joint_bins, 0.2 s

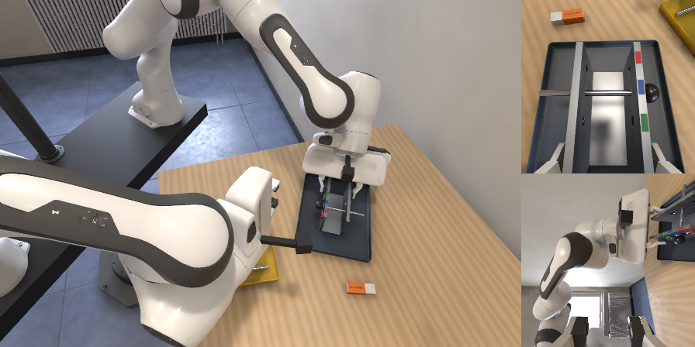R joints -16 28 35 107 88 60 -47, 678 -34 209, 10 99 -10, 7 -11 -99, 36. L joints 8 43 4 85 45 47 81, 785 156 56, 11 -58 -80, -98 -19 0, 57. Camera 783 -335 657, -25 58 -77, 91 42 2

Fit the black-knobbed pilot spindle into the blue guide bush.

128 128 128 128 128 128 128 116 128 128 128 129 128 127 127 150
